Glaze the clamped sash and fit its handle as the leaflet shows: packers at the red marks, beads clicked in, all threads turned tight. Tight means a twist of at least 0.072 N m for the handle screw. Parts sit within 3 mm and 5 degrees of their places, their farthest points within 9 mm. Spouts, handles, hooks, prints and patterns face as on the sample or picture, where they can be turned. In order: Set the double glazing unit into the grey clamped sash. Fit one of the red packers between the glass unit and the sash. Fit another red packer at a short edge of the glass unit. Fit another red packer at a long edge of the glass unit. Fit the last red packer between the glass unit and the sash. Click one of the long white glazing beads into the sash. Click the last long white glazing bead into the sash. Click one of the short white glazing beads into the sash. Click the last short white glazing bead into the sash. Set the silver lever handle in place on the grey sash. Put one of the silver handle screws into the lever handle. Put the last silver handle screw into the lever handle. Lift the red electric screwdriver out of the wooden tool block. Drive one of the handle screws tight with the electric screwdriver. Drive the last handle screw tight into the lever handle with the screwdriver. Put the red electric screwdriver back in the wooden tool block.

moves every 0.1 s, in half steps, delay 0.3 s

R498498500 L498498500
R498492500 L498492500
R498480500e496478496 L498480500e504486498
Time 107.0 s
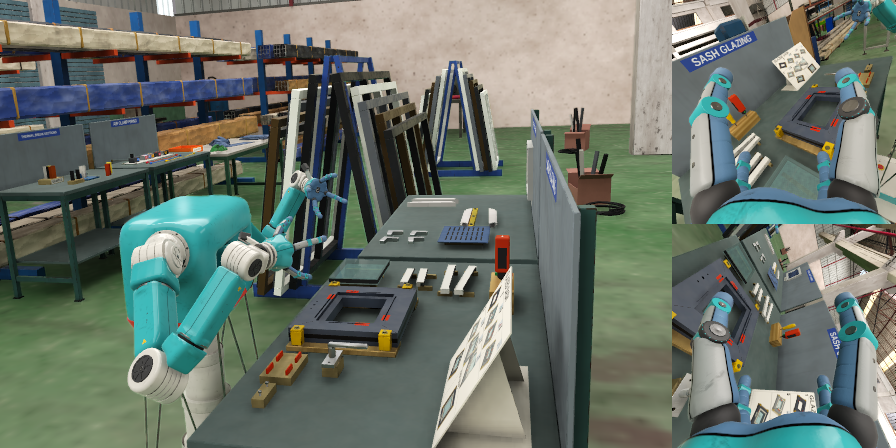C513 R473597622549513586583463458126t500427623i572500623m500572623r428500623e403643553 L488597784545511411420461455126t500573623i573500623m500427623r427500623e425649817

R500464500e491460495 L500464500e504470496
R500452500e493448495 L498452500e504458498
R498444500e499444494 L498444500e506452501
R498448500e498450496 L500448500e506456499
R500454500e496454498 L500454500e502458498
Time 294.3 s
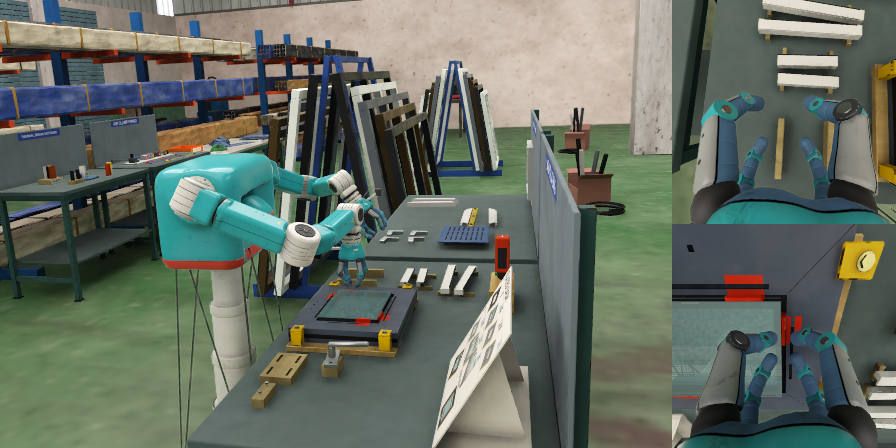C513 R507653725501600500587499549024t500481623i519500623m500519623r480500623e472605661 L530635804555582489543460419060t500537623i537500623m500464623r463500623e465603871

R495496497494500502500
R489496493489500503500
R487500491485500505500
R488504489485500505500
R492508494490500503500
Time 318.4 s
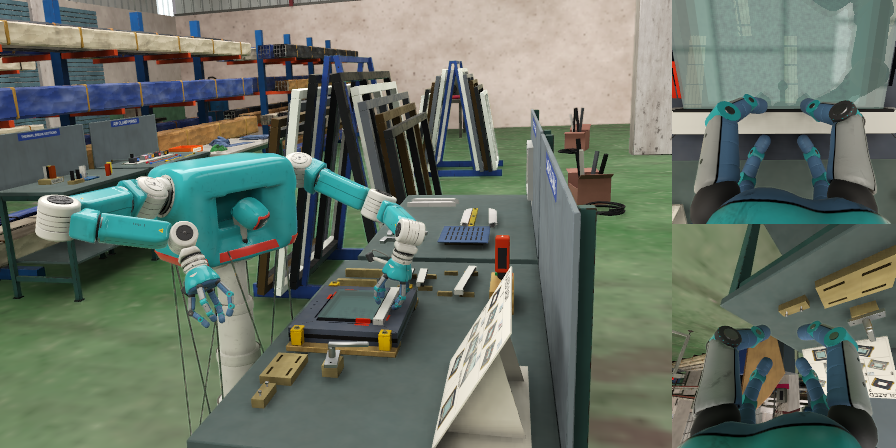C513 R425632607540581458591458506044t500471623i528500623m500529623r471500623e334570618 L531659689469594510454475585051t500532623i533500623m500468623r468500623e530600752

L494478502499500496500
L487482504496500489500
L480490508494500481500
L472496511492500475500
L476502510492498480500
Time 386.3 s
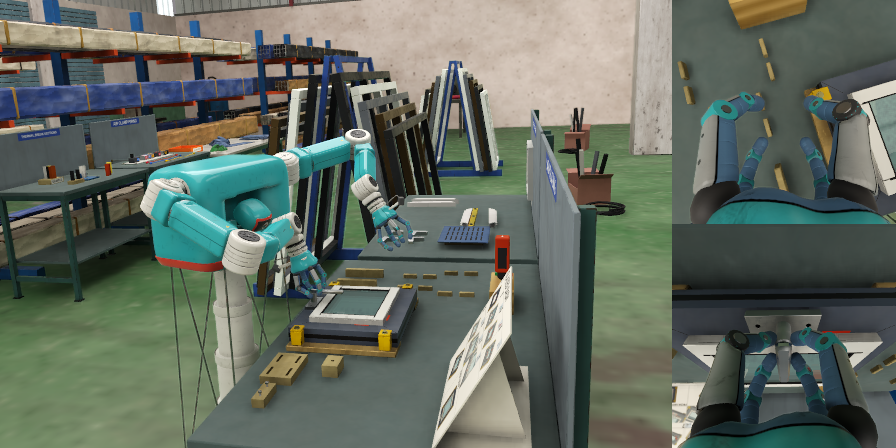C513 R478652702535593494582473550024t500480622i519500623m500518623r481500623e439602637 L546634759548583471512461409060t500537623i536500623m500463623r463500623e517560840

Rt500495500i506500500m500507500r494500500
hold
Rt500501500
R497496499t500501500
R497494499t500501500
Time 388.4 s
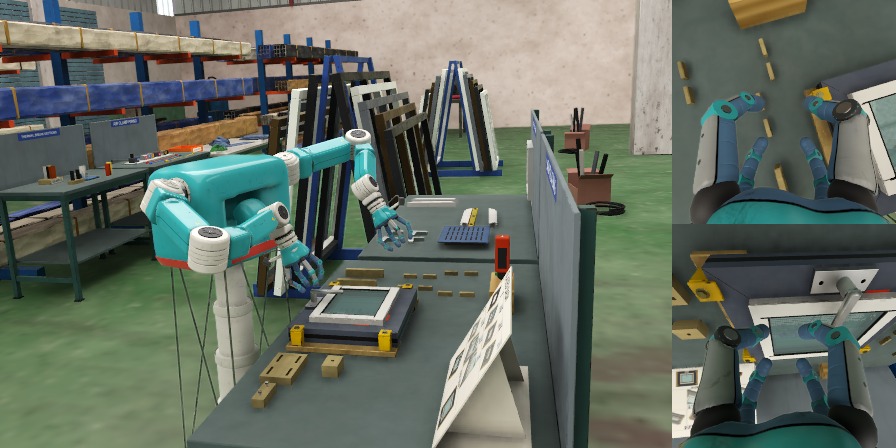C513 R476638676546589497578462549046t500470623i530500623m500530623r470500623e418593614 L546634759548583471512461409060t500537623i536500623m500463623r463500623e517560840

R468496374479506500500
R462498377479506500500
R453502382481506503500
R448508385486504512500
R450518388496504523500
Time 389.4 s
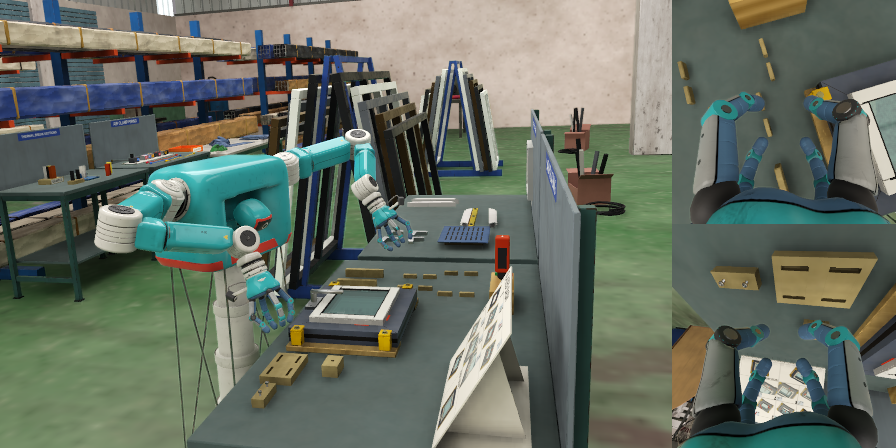C513 R458642611534590474584483552046t500470623i530500623m500530623r470500623e375574601 L546634759548583471512461409060t500537623i536500623m500463623r463500623e517560840

R492550468520500519500
R495540487509500509500e529520502
R498526496502500504500
R499510498
R500504500500500500500
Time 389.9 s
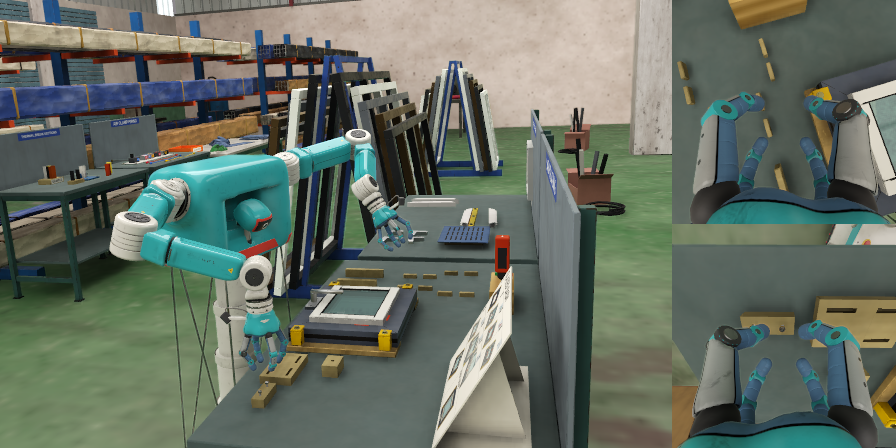C513 R453657593503600499587498550046t500470623i530500623m500530623r470500623e384580601 L546634759548583471512461409060t500537623i536500623m500463623r463500623e517560840

hold
R498498501
hold
hold
R498504501t500502500i499500500m500499500r501500500
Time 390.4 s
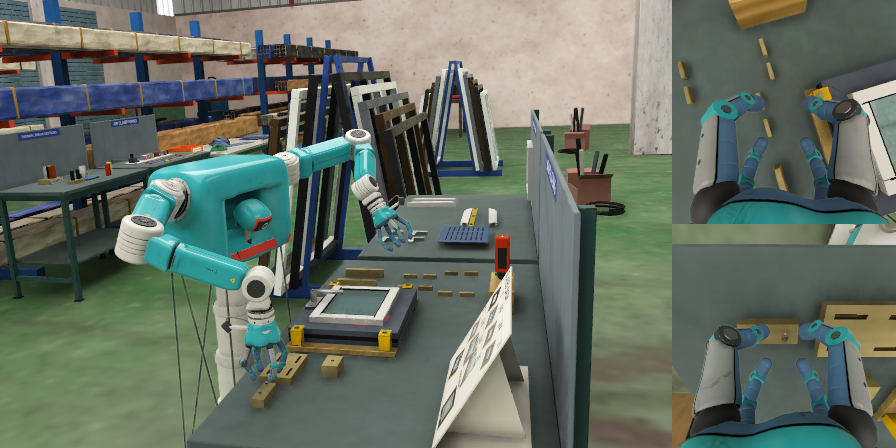C513 R453662592501600501587499550046t500470623i530500623m500530623r470500623e386582601 L546634759548583471512461409060t500537623i536500623m500463623r463500623e517560840

R499512503t500505500i496500500m500496500r504500500
R499518503t500505500
R498520501t500505500i496500500m500496500r504500500
R498516501t500505500i496500500m500496500r504500500
R498510501t500505500i496500500m500496500r504500500
Rt500505500i496500500m500496500r504500500
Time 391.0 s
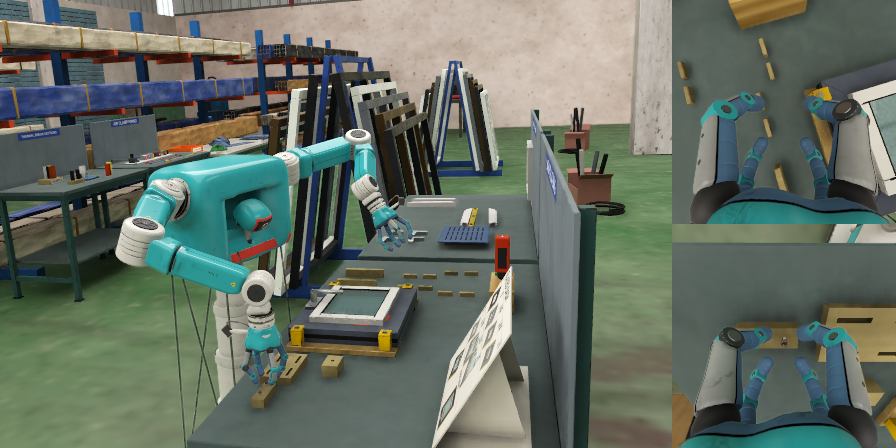C513 R453665592501600500587499550039t500475623i527500623m500527623r473500623e386583602 L546634759548583471512461409060t500537623i536500623m500463623r463500623e517560840

Rt500505500i496500500m500496500r504500500
Rt500505500i496500500m500496500r504500500
Rt500505500i496500500m500496500r504500500
Rt500505500i496500500m500496500r504500500
Rt500505500i495500500m500496500r504500500
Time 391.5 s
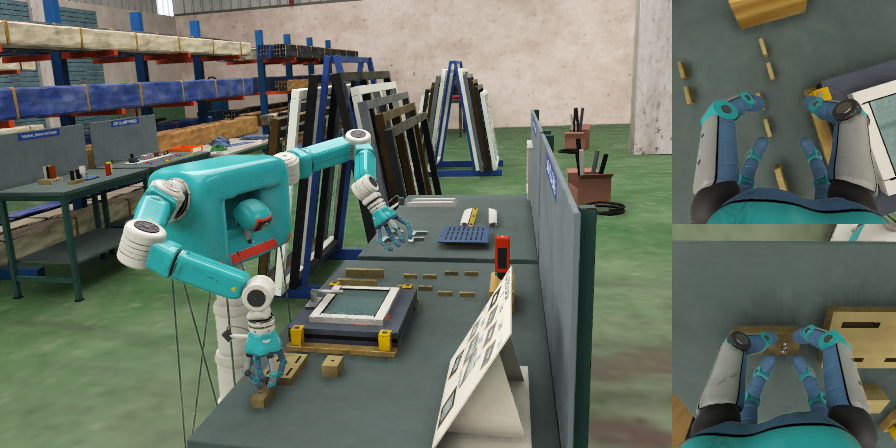C513 R453667592501600500587499550028t500481623i522500623m500522623r478500623e387585602 L546634759548583471512461409060t500537623i536500623m500463623r463500623e517560840

Rt500505500i495500500m500496500r505500500
Rt500505500i495500500m500496500r505500500
R500494500t500505500i495500500m500495500r505500500
R500490500t500506500i495500500m500495500r505500500
R500484500t500506500i495500500m500495500r505500500
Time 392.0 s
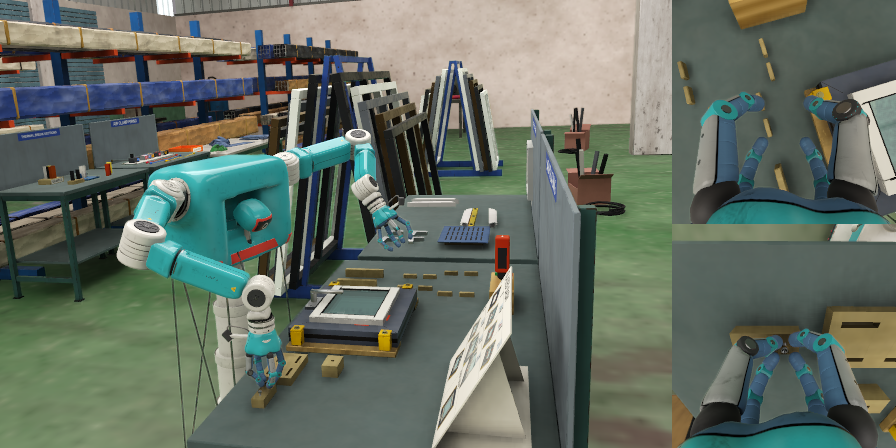C513 R453667592501600500587499550014t500489623i516500623m500517623r484500623e387585602 L546634759548583471512461409060t500537623i536500623m500463623r463500623e517560840

R499482503t500502500i495500500m500497500r505500500
R499484503t500500499i495500500m500500499r505500500
R498486501i494500500m500500499r506500500
Ri493500499r501500499
Rt500506498i495500497m500494498r505500497
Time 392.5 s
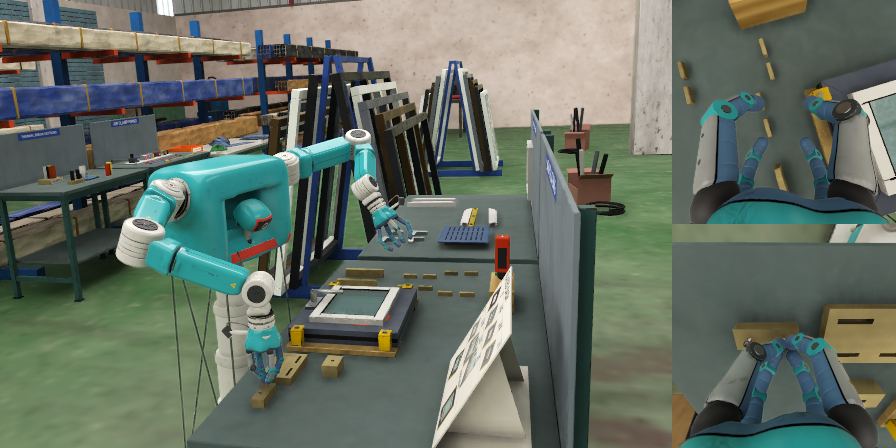C513 R453665592501600500587499550005t500494625i510500624m500513624r490500624e386584602 L546634759548583471512461409060t500537623i536500623m500463623r463500623e517560840

Rt500510495i490500493m500489495r510500493
Rt500512493i486500490m500485492r514500491
Rm500488494
Ri487500492m500490495
Rm500491495
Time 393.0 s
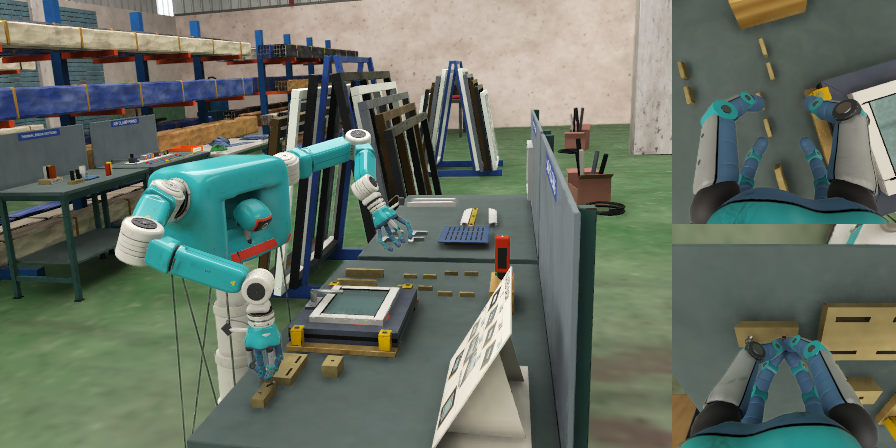C513 R453663592501600500587499550000t500495624i507500623m500508621r493500623e386583602 L546634759548583471512461409060t500537623i536500623m500463623r463500623e517560840

R499496498t500508495i490500493m500493496r510500494
R497494495t500498498i500500497m500502499r500500498
R496492489t500487500i512500500m500511502r488500501
R495490482t500483500i515500501m500515502r485500501
R492488477t500486501
R492490473
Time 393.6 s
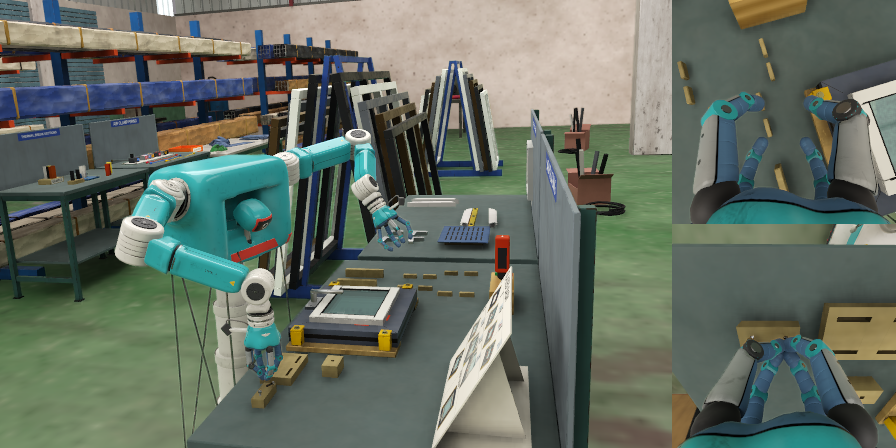C513 R453663592501600500587499550001t500493622i508500622m500508621r492500622e386583602 L546634759548583471512461409060t500537623i536500623m500463623r463500623e517560840

R491494471
R490498474i501500500m500501500r499500500
R491498480
R495498487t500501500
R498498492
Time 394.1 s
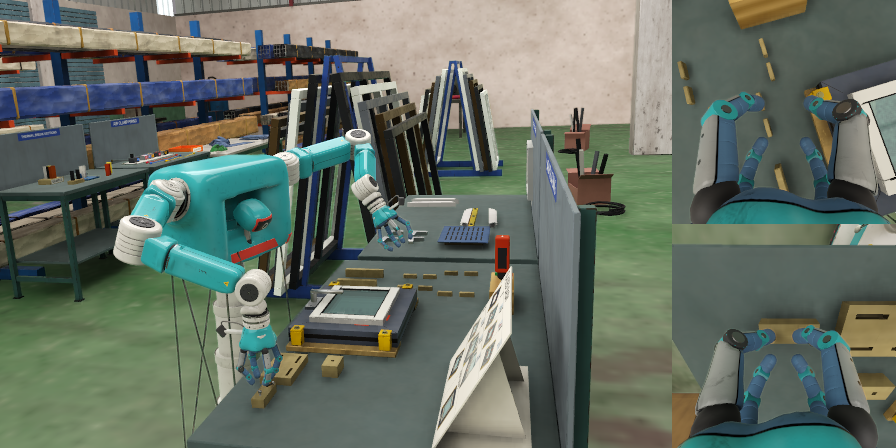C513 R451661585501600500587499550030t500478623i522500624m500522623r478500623e385582601 L546634759548583471512461409060t500537623i536500623m500463623r463500623e517560840

hold
hold
hold
R498504501t500505500i494500500m500496500r505500500
R498510501
R498516501t500505500m500496500r505500500
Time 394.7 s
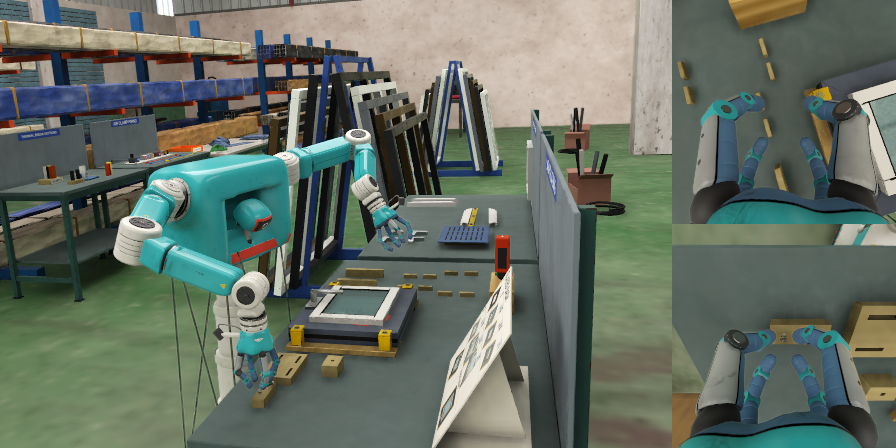C513 R450662582501600500587499550030t500479623i522500623m500522623r478500623e385583601 L546634759548583471512461409060t500537623i536500623m500463623r463500623e517560840

R498520501t500504500i495500500m500495500r505500500
R498518501t500501500i498500499m500499500r502500499
R498510501t500504498i493500497m500494498r507500497
Rt500501500i499500500m500498500r502500500
Rt500503499i496500499m500496499r504500499
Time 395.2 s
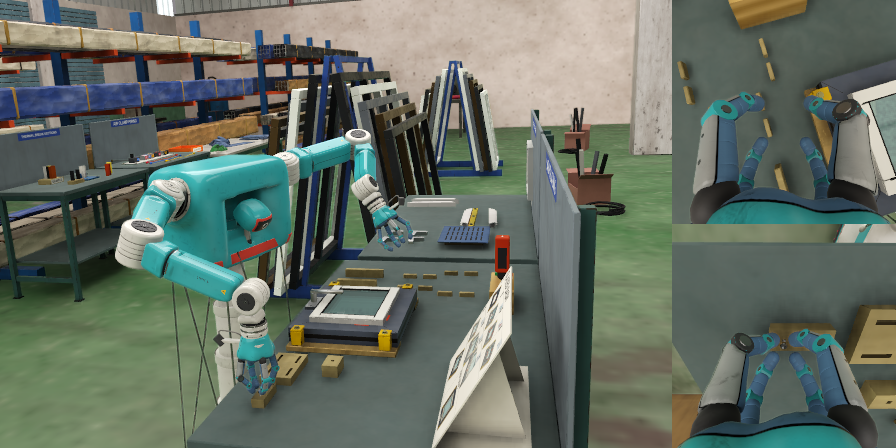C513 R450666582501600500587499550019t500485623i516500624m500517623r484500623e386585602 L546634759548583471512461409060t500537623i536500623m500463623r463500623e517560840

R500498500t500505498i493500497m500493497r507500497
Rt500499501i501500501m500500501r499500501
Rt500502501i499500501m500499501r501500501
Rt500502502i503500502m500504502r496500502
hold
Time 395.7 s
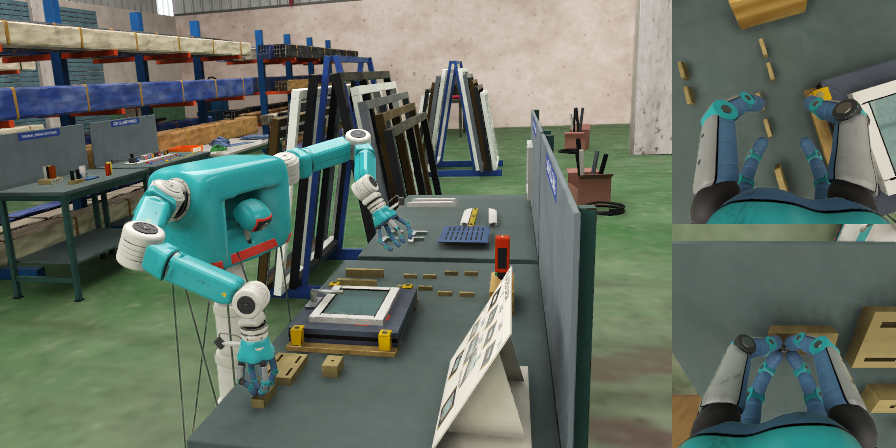C513 R450667582501600500587499550009t500489621i510500621m500511621r490500621e386586602 L546634759548583471512461409060t500537623i536500623m500463623r463500623e517560840

Rt500505500
Rt500506500
hold
Rt500502498i495500498m500496498r504500498
Rt500505496i490500496m500490496r509500496
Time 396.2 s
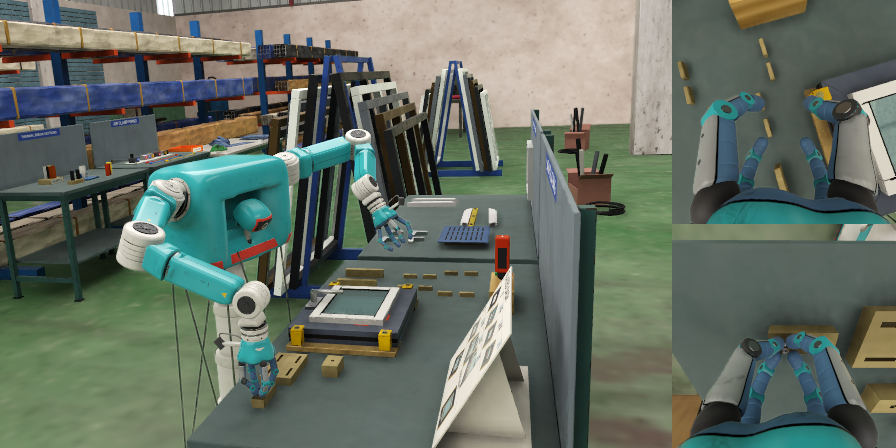C513 R450667582501600500587499550009t500492623i513500623m500515623r486500623e386586602 L546634759548583471512461409060t500537623i536500623m500463623r463500623e517560840

Rt500506495i489500494m500489495r511500495
hold
Ri492500496r505500498
Ri495500497
Ri495500498
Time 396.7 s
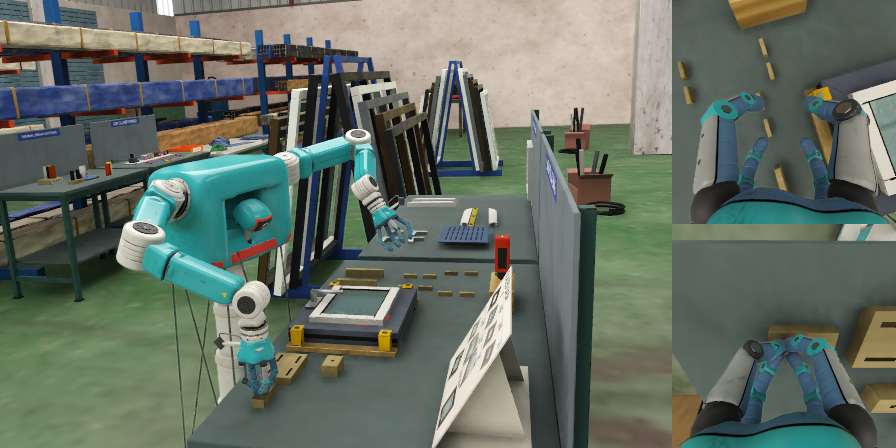C513 R450667582501600500587499550004t500495622i508500621m500513622r491500621e386586602 L546634759548583471512461409060t500537623i536500623m500463623r463500623e517560840

Rt500504498i496500498m500493497r504500498
Rt500501499i499500499m500498499r501500499
Rt500499500i501500500m500501500r499500500
Rt500498500i502500500m500502500r498500500
Rt500497500i503500500m500502500r497500500
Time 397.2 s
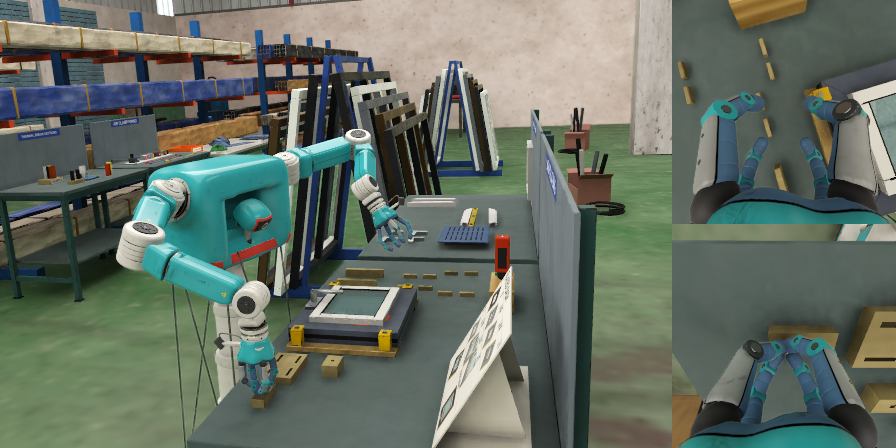C513 R450667582501600500587499550004t500495622i507500621m500513623r491500621e386586602 L546634759548583471512461409060t500537623i536500623m500463623r463500623e517560840

hold
hold
Rt500496501i501500501m500499500r500500501
Rt500496501i502500501m500497500r500500501
R497500499t500496500m500498500r499500501
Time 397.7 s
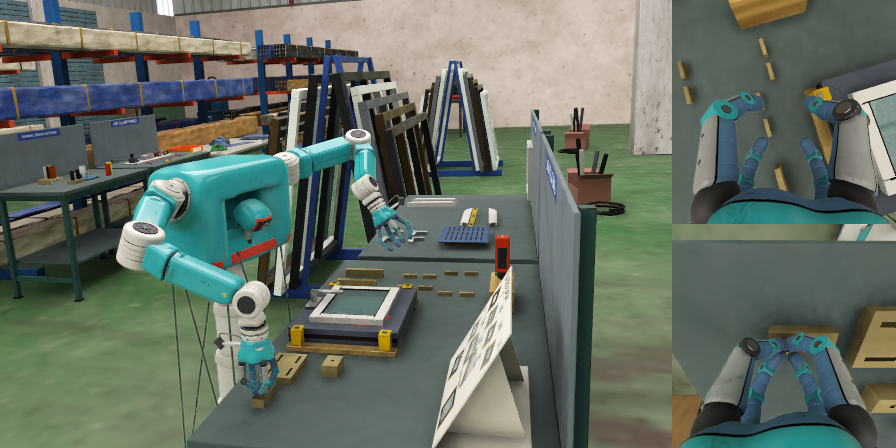C513 R450667582501600500587499550010t500492622i510500621m500516623r488500621e386586602 L546634759548583471512461409060t500537623i536500623m500463623r463500623e517560840

Rt500497500i502500501r499500501
R496500500
hold
hold
hold
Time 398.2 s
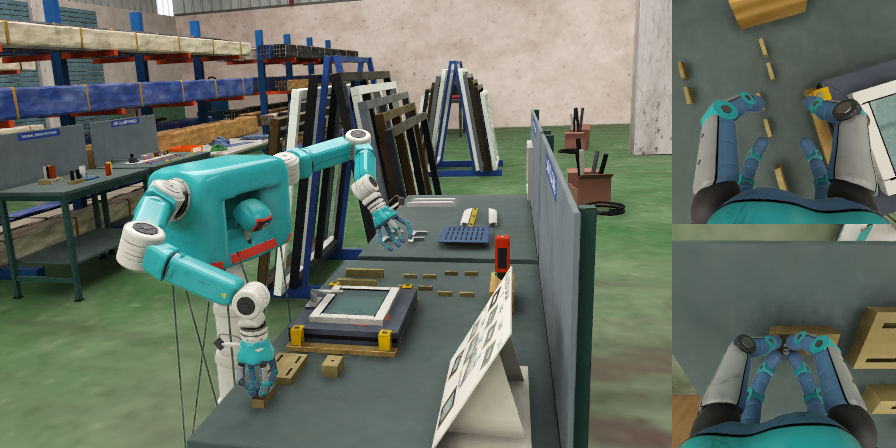C513 R450667582501600500587499550013t500487623i513500622m500514623r487500623e386586602 L546634759548583471512461409060t500537623i536500623m500463623r463500623e517560840

hold
hold
hold
hold
Rt500505500i496500500m500495500r505500500
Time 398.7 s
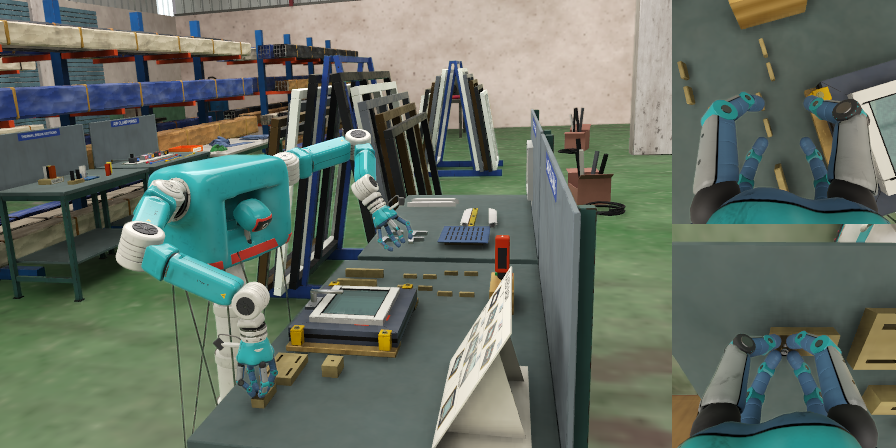C513 R450668582501600500587499550014t500486623i513500623m500514623r487500623e386586602 L546634759548583471512461409060t500537623i536500623m500463623r463500623e517560840

hold
Ri496500500r505500500
Rt500505500i495500500m500495500r506500500
Rt500501500i498500499m500497499r503500499
Rt500504497i493500496m500492495r508500495
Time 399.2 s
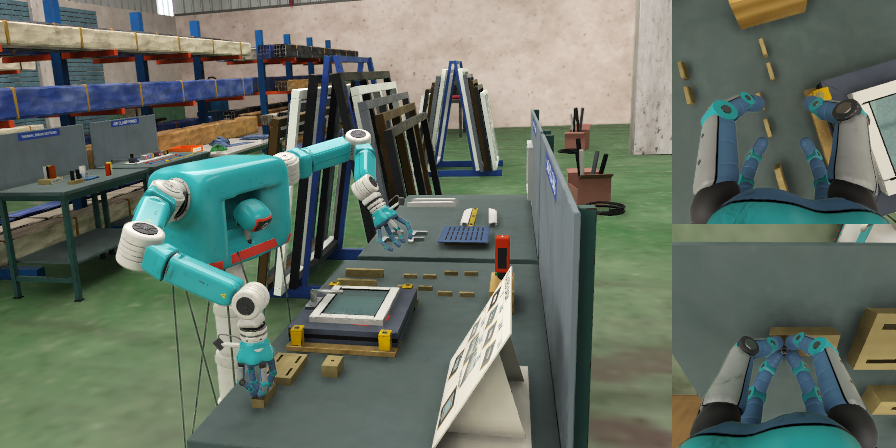C513 R450668582501600500587499550007t500490623i511500623m500511623r490500623e386586602 L546634759548583471512461409060t500537623i536500623m500463623r463500623e517560840

Rt500506496i490500494m500488493r511500493
Rm500490494
hold
hold
R498494501
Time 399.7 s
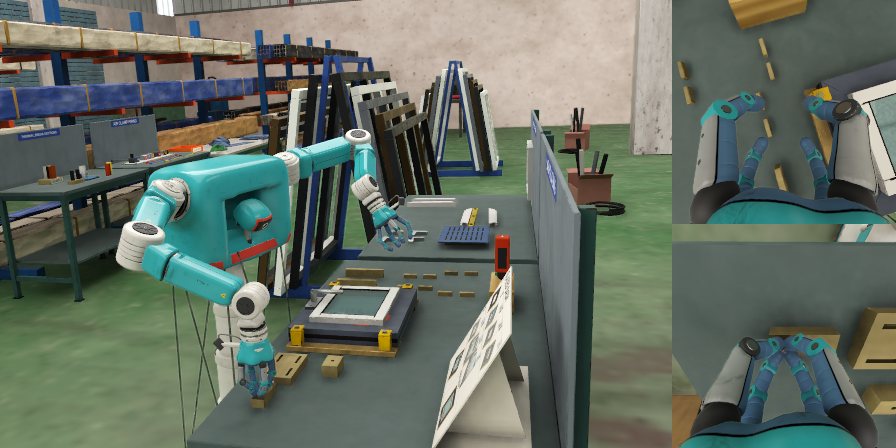C513 R450668582501600500587499550004t500491623i509500623m500509623r491500623e386586602 L546634759548583471512461409060t500537623i536500623m500463623r463500623e517560840

R498488501
R500482500
R500480500
R498484501
R498488501
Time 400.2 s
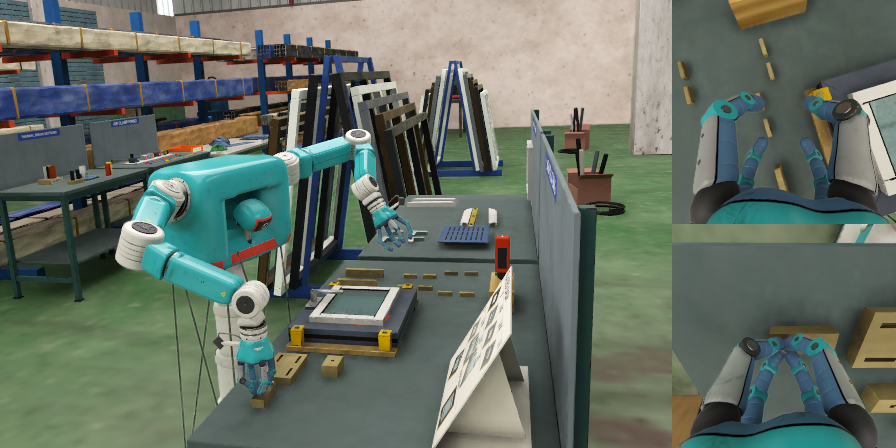C513 R450666582501600500587499550004t500491623i509500623m500509623r491500623e386585602 L546634759548583471512461409060t500537623i536500623m500463623r463500623e517560840

R499492503
hold
R500496500t500506496m500492496
hold
hold
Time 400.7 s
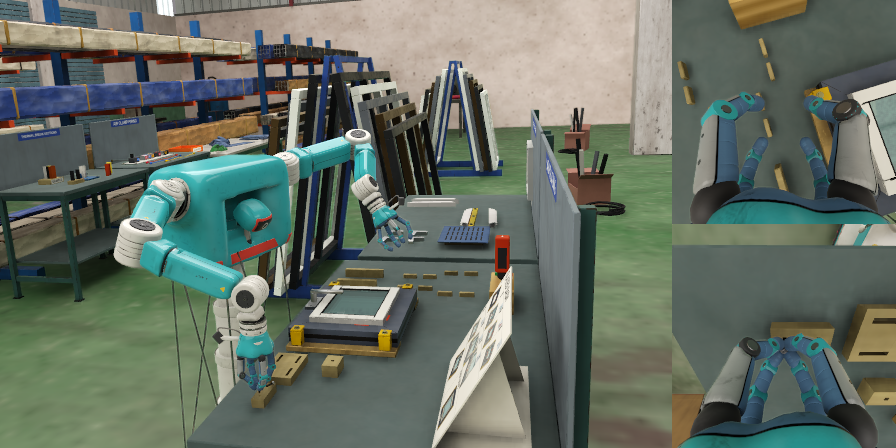C513 R450664582501600500587499550004t500491623i509500623m500509623r491500623e385584602 L546634759548583471512461409060t500537623i536500623m500463623r463500623e517560840

R498490501
R499480503499500498500
R499460507495500496500
R501444513492500493500
R504430532481500486500e461450496
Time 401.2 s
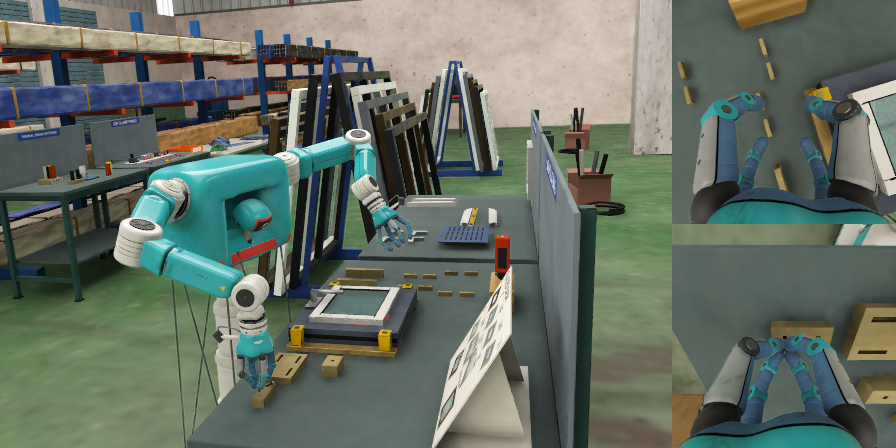C513 R450662582501600500587499550004t500491622i509500623m500509623r491500623e385584602 L546634759548583471512461409060t500537623i536500623m500463623r463500623e517560840

R508426552469498476500
R512432576461496467500
R517438593461496462500
R525446605472496461500
R534456607481494465500
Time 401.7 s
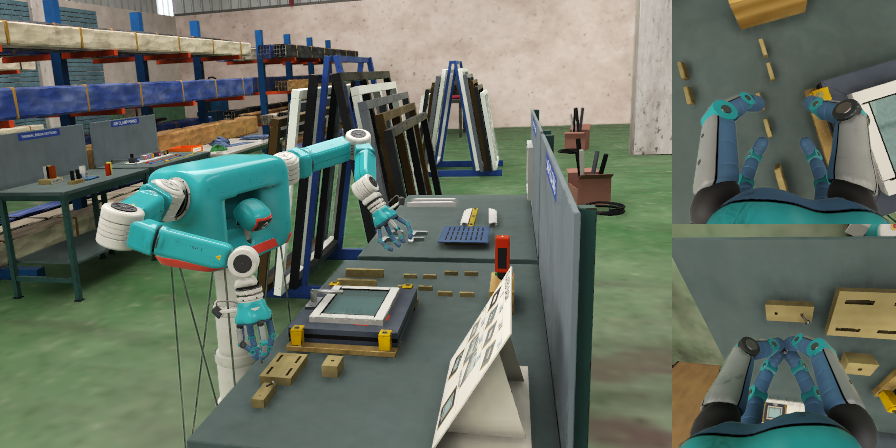C513 R451648588512598486586497550004t500491622i509500623m500509623r491500623e376573601 L546634759548583471512461409060t500537623i536500623m500463623r463500623e517560840

R542470609495492473500
R548482608505492484500
R546490609512490493500
R544494613519490501500e583524505
R536496615521490505500e585520510
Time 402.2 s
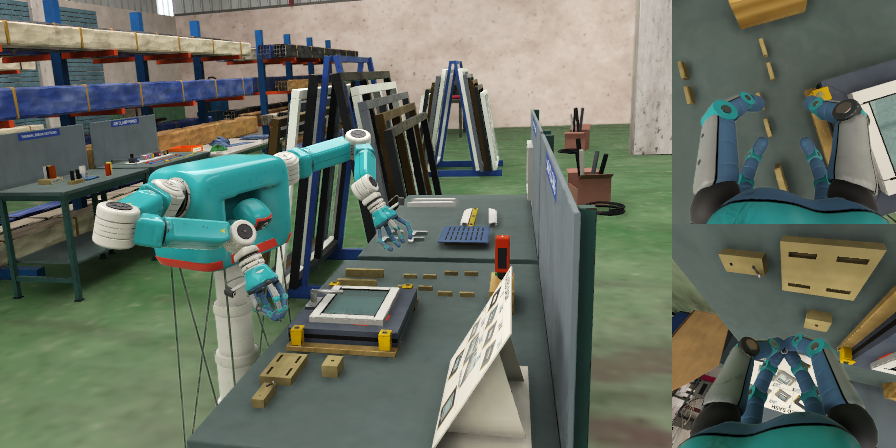C513 R461635618544584468580480557004t500491622i509500623m500509623r491500623e374573601 L546634759548583471512461409060t500537623i536500623m500463623r463500623e517560840

R530498618519490506500
R526498618518492504500
R525498621516492500500
R521498618515492499500t500505498i490499495r510499494
R519498617513492499500
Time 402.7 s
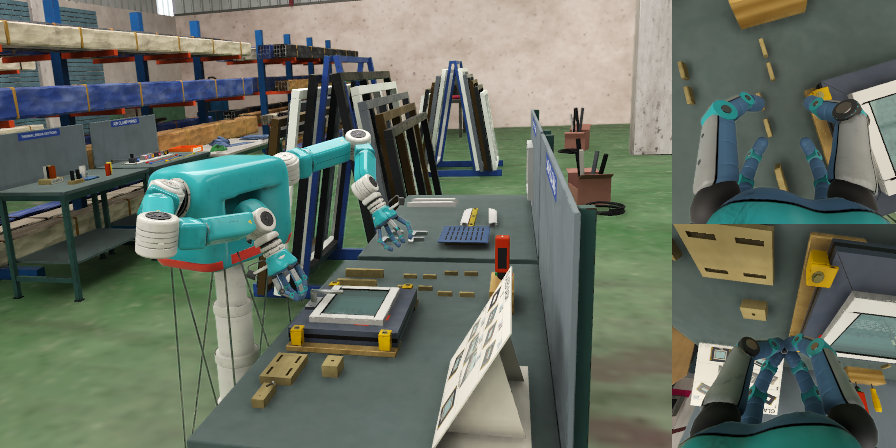C513 R471635649545588486575472560004t500491622i509500623m500509623r491500623e396580603 L546634759548583471512461409060t500537623i536500623m500463623r463500623e517560840

R511500612510492510500
R503504610506494524500i490499494r510499494
R501508606497496540500i490499494r510499494
R503512606488498552500i490499494r510499494
R511516608476500552500t500504498i493499496m500493497r508499496
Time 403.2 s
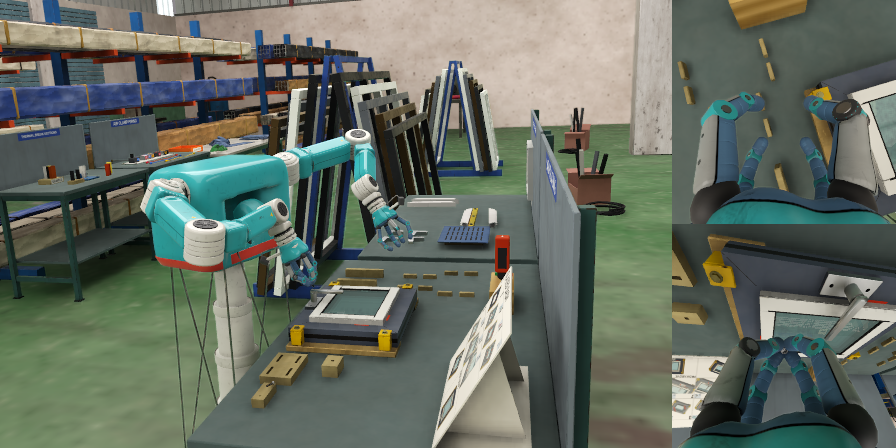C513 R476635677543590498572467561004t500491623i509500623m500509623r491500623e420588614 L546634759548583471512461409060t500537623i536500623m500463623r463500623e517560840

R516520608466500546500i494499496m500495497r507499496e605470662
R515522590466498534500i494499496r507499496e576460648
R511526565474498519500i494499497r507499497e547468618
R504532532484500509500i494499497r507499496e522482570
R501534506493500504500i494499497r507499496e508500532
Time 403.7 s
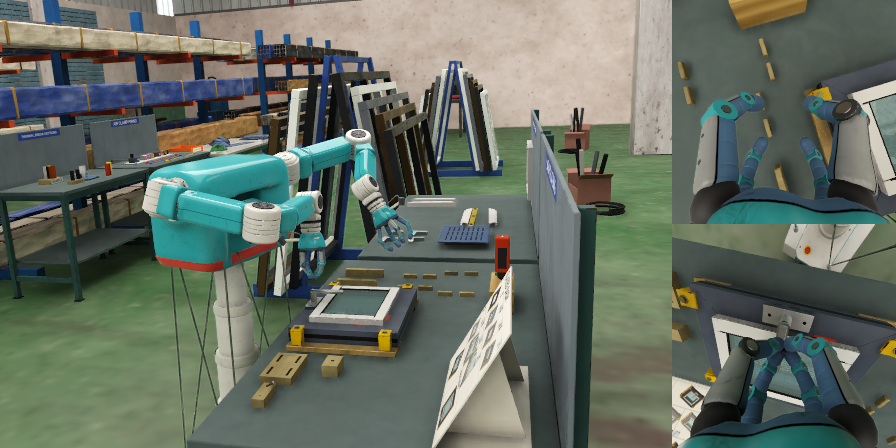C513 R478640707499598480576514563005t500491623i509500622m500510623r491500623e450586647 L546634759548583471512461409060t500537623i536500623m500463623r463500623e517560840

R500534496498500501500i493499497r507499496e499510503
R499530494i493499497r507499497
R497520495
R496512497i493499497r507499497
R497504499i494499497r507499496
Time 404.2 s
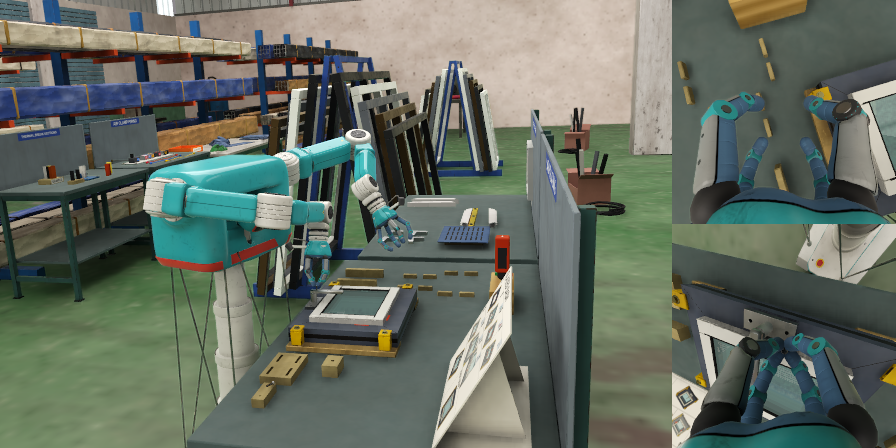C513 R479650712492595470575526561005t500491623i509500622m500510623r491500623e456582664 L546634759548583471512461409060t500537623i536500623m500463623r463500623e517560840

Ri494499497r507499496
Ri494499497r507499496
Ri494499497r507499497
Ri494499497r507499497
Ri494499497r507499497
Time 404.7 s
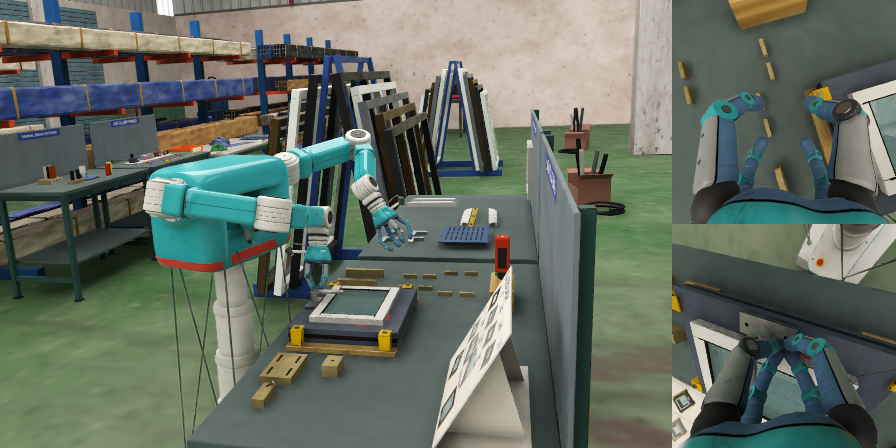C513 R478652711492595470575526561005t500491623i509500623m500510623r491500623e456584663 L546634759548583471512461409060t500537623i536500623m500463623r463500623e517560840

R500498500i494499497r508499496
R500502500i494499497m500495498r508499496
R499508498i494499497r508499496
R497508499499500498500i494499497r507499496
R498506501i494499497r507499496
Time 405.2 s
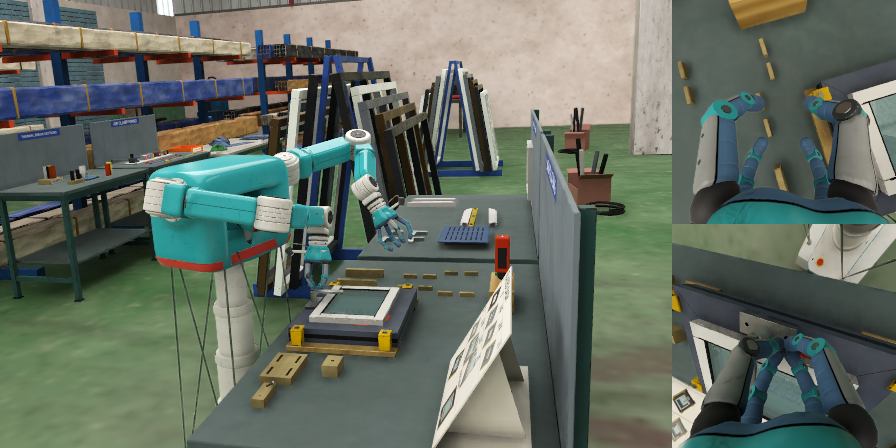C513 R478652711492595470575526561005t500491623i509500623m500510623r491500623e456584663 L546634759548583471512461409060t500537623i536500623m500463623r463500623e517560840

R498504501i494499497m500494497r507499496
R498504501i494499497r507499496
Ri494499497r507499496
R499500503i494499497r507499496
Ri494499497r507499497
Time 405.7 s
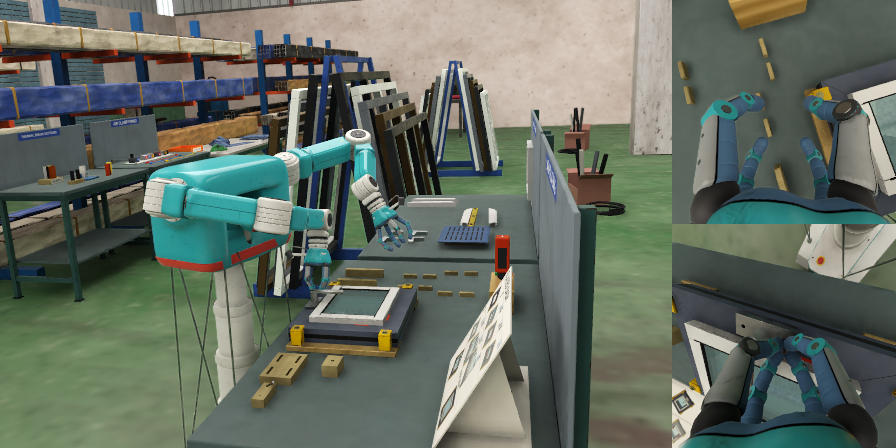C513 R478655711493595469575525561005t500491623i509500623m500510623r491500623e455585663 L546634759548583471512461409060t500537623i536500623m500463623r463500623e517560840

R499498503i494499497r507499497
R498500501i494499497r507499497
R497500499i494499497r507499496
R497500499i494499497r507499496
R499500498i494499497r507499496
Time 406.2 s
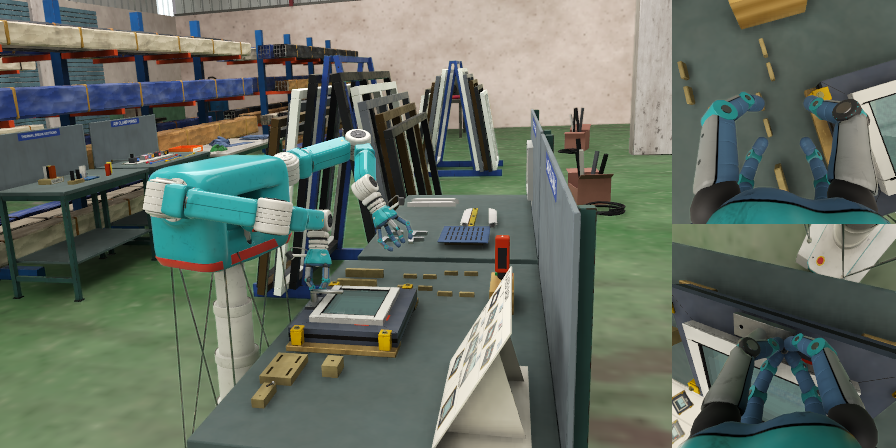C513 R479655712493595469575525561005t500491623i509500623m500510623r491500623e455586664 L546634759548583471512461409060t500537623i536500623m500463623r463500623e517560840

R499502498i494499497r507499497
R499500498i494499497r507499497
R497498499i494499497r507499497
Ri494499497r508499496
Ri494499497r508499496
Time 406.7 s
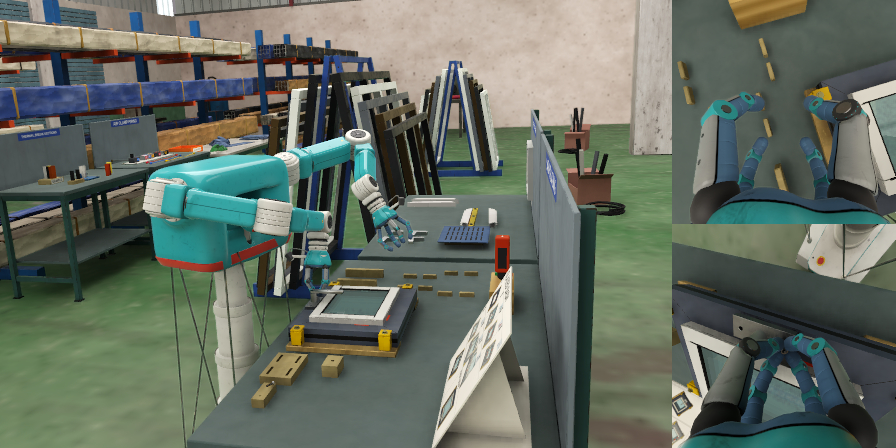C513 R478656711493595469575525561005t500491623i509500623m500510623r491500623e455586663 L546634759548583471512461409060t500537623i536500623m500463623r463500623e517560840

Ri494499497r508499496
Rt500503498i495499497m500496498r506499497
Rt500501499i498500499m500499499r502500499
Rt500499500i501500500m500501500r499500500
Rt500498500i502500500m500502500r498500500
Rt500496500i504500500m500503500r497500500
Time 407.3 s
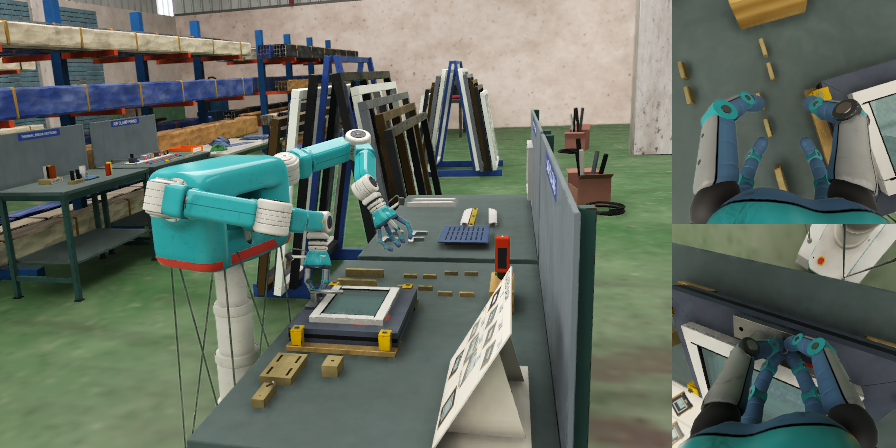C513 R478656711493595470575525561005t500491623i509500623m500510623r491500623e455586663 L546634759548583471512461409060t500537623i536500623m500463623r463500623e517560840

Rm500503500r497500500
Rt500497500r496500500
hold
hold
Ri502500501m500502500
